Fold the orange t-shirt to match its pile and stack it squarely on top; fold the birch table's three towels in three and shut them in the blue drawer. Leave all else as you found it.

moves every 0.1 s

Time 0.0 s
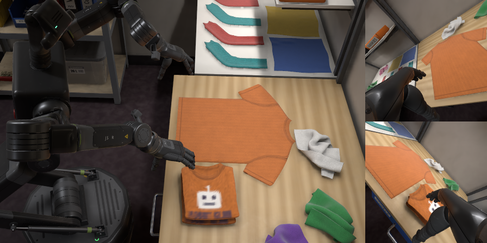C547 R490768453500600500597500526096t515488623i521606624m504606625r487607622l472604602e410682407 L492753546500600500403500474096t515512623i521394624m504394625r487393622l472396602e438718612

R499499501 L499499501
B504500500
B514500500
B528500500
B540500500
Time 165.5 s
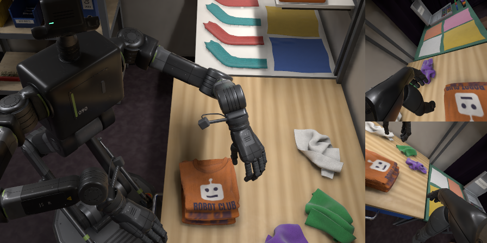C547 R474756389500600500596500472096t515488623i521606624m504606625r487608621l472604602e373713380 L544750437500600500449500586050t515486624i521420625m504420625r487420622l472418609e528744524

B512505553
B513505560
B514506568
B516506573
B517507577
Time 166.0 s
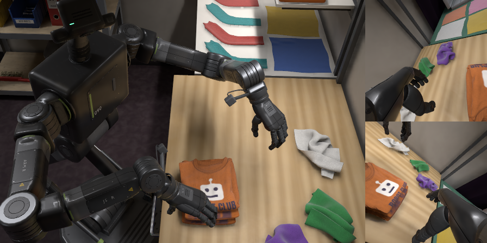C547 R509756405500600500600500495096t515488623i521606624m504606625r487608621l472604602e412713373 L565750468500600500430500571050t515486624i521420625m504420625r487420622l472418609e529744549

B517507577
B516506576
B516506574
B515506568
B514506563
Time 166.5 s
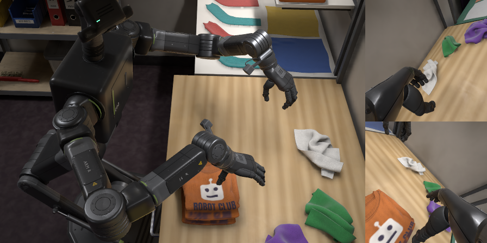C547 R543756434500600500597500523096t515488623i521606624m504606625r487608621l472604602e459713377 L579750510500600500413500549050t515486624i521420625m504420625r487420622l472418609e522744578

B511504554
L499499501 B509503545
B507503534
B505502523
B503501510
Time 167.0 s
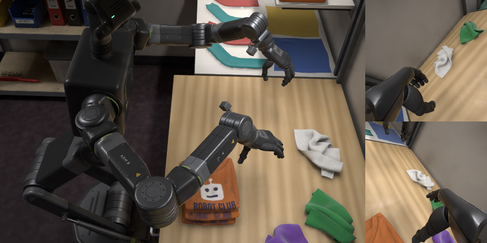C547 R558756454500600500593500538096t515488623i521606624m504606625r487608621l472604602e484713384 L582750535500600500406500535050t515486624i521420625m504420625r487420622l472418609e515744593

hold
hold
hold
hold
hold
hold
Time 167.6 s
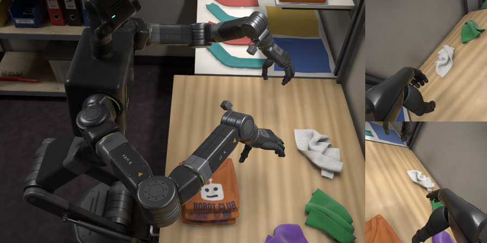C547 R558756455500600500593500538096t515488623i521606624m504606625r487608621l472604602e484713385 L582750536500600500406500535050t515486624i521420625m504420625r487420622l472418609e515744593

B506500500
B517500500
B526500500
B527500500
B517500500
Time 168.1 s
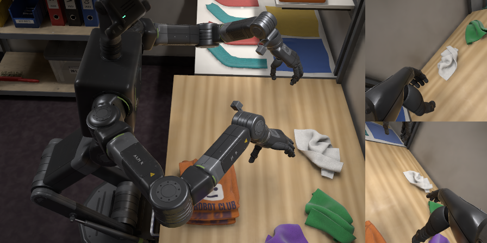C547 R568756454500600500593500538096t515488623i521606624m504606625r487608621l472604602e494713384 L591751535500600500406500535050t515486624i521420625m504420625r487420622l472418609e524744593

hold
hold
hold
hold
hold
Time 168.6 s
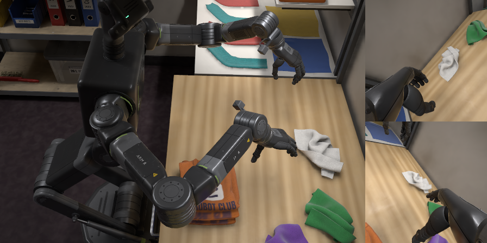C547 R567755454500600500593500538096t515488623i521606624m504606625r487608621l472604602e495713384 L591750535500600500406500535050t515486624i521420625m504420625r487420622l472418609e525744593

hold
hold
hold
hold
hold
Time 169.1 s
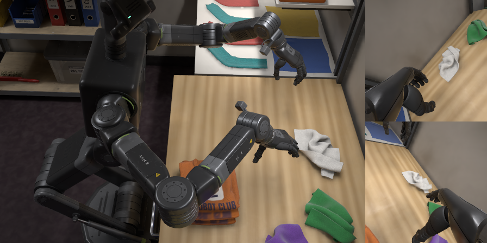C547 R569756454500600500593500538096t515488623i521606624m504606625r487608621l472604602e495713384 L592750535500600500406500535050t515486624i521420625m504420625r487420622l472418609e525744593

L500500500r500501500l500501500
L504503496500501500500t500494500i500506500m500506500r500505500l500506500
L508507491500502500500t500490500i500511500m500511500
L512512484500503500500t500489499i500505500m500502500r500505500
L516517480500504499500t500501500i500500501m500501500l500502500
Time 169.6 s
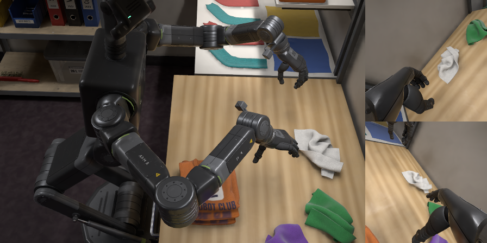C547 R569756454500600500593500538096t515488623i521606624m504606625r487608621l472604602e495713384 L595753532499600500407499537034t515477624i521428625m504428625r487425622l472424609e526744590

L519523478500505499500t500499500i500502500m500503500r500505500l500504500
L519527477500506500500t501488498i500508499m500506499
L518530478499506500500t500500501i500502500m500501500l500502500
L517531481499506499500t500496500i500502500m500502500l500501500
L515532485500506499500t499505501i500499501m500500501
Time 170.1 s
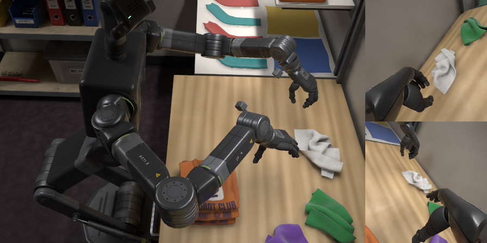C547 R569756454500600500593500538096t515488623i521606624m504606625r487608621l472604602e495713384 L605767521499600500411499546028t515474624i521431625m504430625r487430622l472428609e528747579

L513532487500506499500
L511534489500504499500
L509536491500503499500
L508535494500502499500
L506532496499502499500
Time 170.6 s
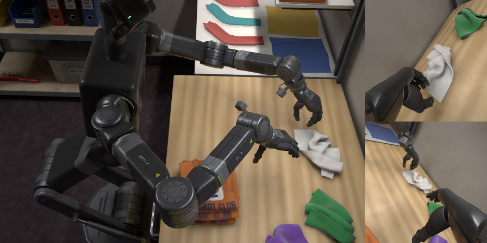C547 R569756454500600500593500538096t515488623i521606624m504606625r487608621l472604602e495713384 L611783515500600501415499552030t515476624i521431626m504430626r487430622l472428609e528752571

L503527498
L501519499
L501509500
L500503501500500500500
hold
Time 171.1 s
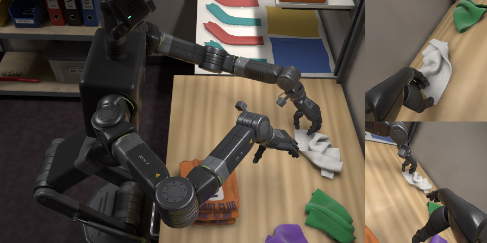C547 R569756454500600500593500538096t515488623i521606624m504606625r487608621l472604602e495713384 L613794514500600500415500553030t515476624i521431626m504430626r487430622l472428609e527755569

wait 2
L498501500
L497503500
L497506500
L498507501
L499507501
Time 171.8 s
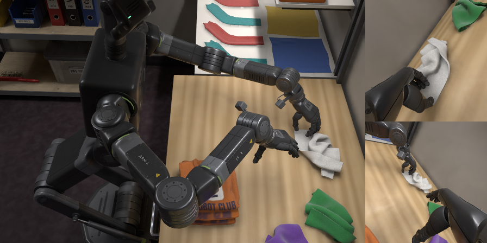C547 R569756454500600500593500538096t515488623i521606624m504606625r487608621l472604602e495713384 L612797514500600500415500553030t515476624i521431626m504430626r487430622l472428609e526756569

L499506501
L499506501i500499500
hold
L499504502
Li500498500
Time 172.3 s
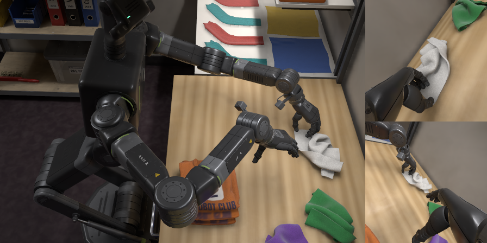C547 R568756454500600500593500538096t515488623i521606624m504606625r487608621l472604602e495713384 L612797514501600500415501553030t515476624i521432625m504431625r487430622l472428609e526756569

hold
Lt500499500m500499500
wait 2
L499503501t500495500i500504500m500504500r500506500l500505500
hold
L500503501t500495500i500504500r500506500l500505500
L500503501t500495500i500505500m500504501r500506500l500505500
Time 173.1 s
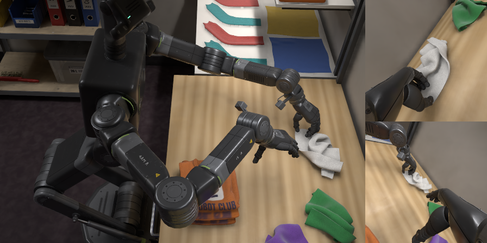C547 R569756454500600500593500538096t515488623i521606624m504606625r487608621l472604602e495713384 L612797513500600500415500553023t515473624i521435625m504434625r487436622l472433609e527756568

L500503500t500495500m500504501r500506500l500505500
L500503500t500495500i500505500m500504500r500506500l500505500
L500503500t500495500i500505500m500505500r500506499l501505500
L500503501t500494500i500505500m500505500r500506499l501505500
L500503501t500494500i500505500m500505500r500506500l500505500
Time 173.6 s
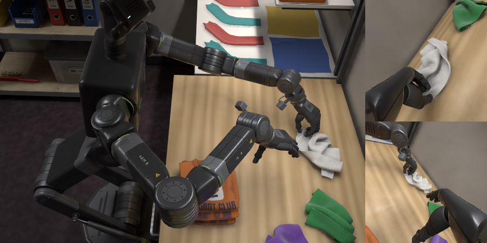C547 R569756454500600500593500538096t515488623i521606624m504606625r487608621l472604602e495713384 L613797513500600500416500554011t515468625i521441626m504441625r487445621l473441609e527755567

L501503501t500493500i500505500m500505500r500505500l500505500
Lt500493499i500505500m500505500r500505500l500505500
L499504501t500495499i500506500m500505500r500505500l500505500
Lt500497499i500507499m500506500l500505500
Li500507498m500502499l500504500
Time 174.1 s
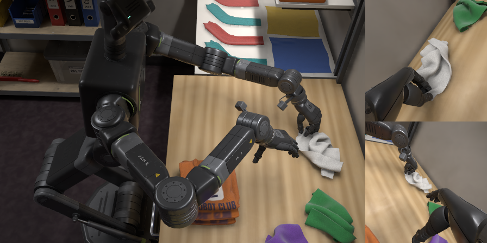C547 R569756454500600500593500538096t515488623i521606624m504606625r487608621l472604602e495713384 L614797512501600500416501553005t515466626i521447626m504446626r487453622l472449609e527754566

L498504502t502476492i499511496m500506497
Lt504460482i498518491m501510494
Lt507449470i497525486m501514492
Lt507451471
hold
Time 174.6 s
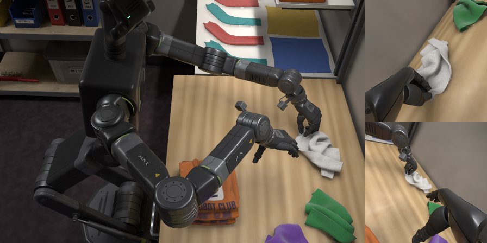C547 R568756454500600500593500538096t515488623i521606624m504606625r487608621l472604602e495713384 L614797512500600500416500554002t515464625i521447626m501446626r487453622l472451609e527754566

Lm504513493
L499503502t507452471i497527486m504514493
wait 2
L498500503500500500500t507451471i497528486
L497495504500500499500
L496489504500500498500m505515493
L495483504500500497500
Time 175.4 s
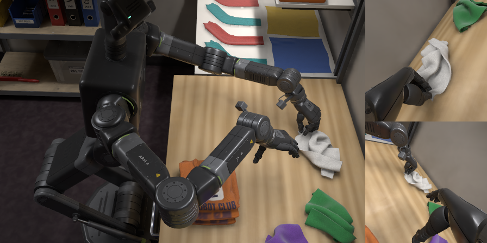C547 R569756454500600500593500538096t515488623i521606624m504606625r487608621l472604602e495713384 L613795513501600500416501554002t515463625i521448626m503445626r487453622l472451609e527755568

L495477504500500497500m502516492
L495476505500500497500
L495476505500500497500
L495479504500500497500t507451471
L496483504
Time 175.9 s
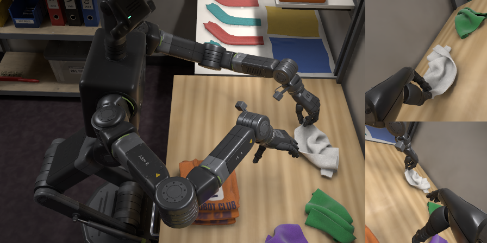C547 R569756454500600500593500538096t515488623i521606624m504606625r487608621l472604602e495713384 L611785515507600500416506553001t515463625i521448626m508445627r487453622l472451609e526755574

L497488503500501499500
L498493502i497528485
hold
hold
hold
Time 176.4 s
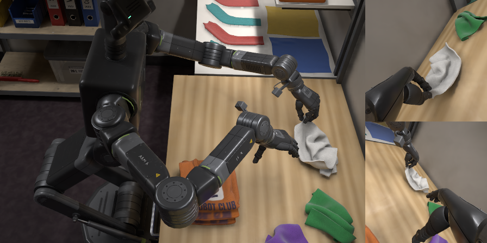C547 R569756454500600500593500538096t515488623i521606624m504606625r487608621l472604602e495713384 L611781515508600500416507554001t515462625i521447626m508445627r487453622l472451609e527754575

hold
hold
hold
hold
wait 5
R496498502500499500500 L497493502500500498500
